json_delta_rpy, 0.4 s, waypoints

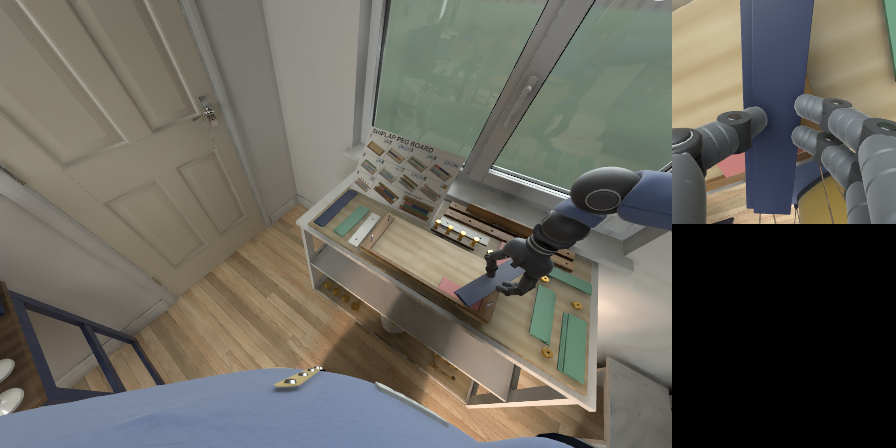R 554 -407 862, 0 0 -100, -77 -64 0, 22, tips 0 -26 177, 15 18 178, -15 18 179. Base. Camera 131 10 1506, 63 15 -76, 23 -97 -1

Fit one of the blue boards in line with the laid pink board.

{"arm": {"position": {"x": 23.6, "y": 116.8, "z": 1.5}, "rotation": {"roll": 0.4, "pitch": 0.5, "yaw": -28.4}, "grip": 0.05, "thumb": {"thumb_x": 0.0, "thumb_y": 11.9, "thumb_z": -3.8}, "index": {"index_x": 0.0, "index_y": -8.8, "index_z": -3.1}, "middle": {"middle_x": 0.0, "middle_y": -8.9, "middle_z": -3.0}}}
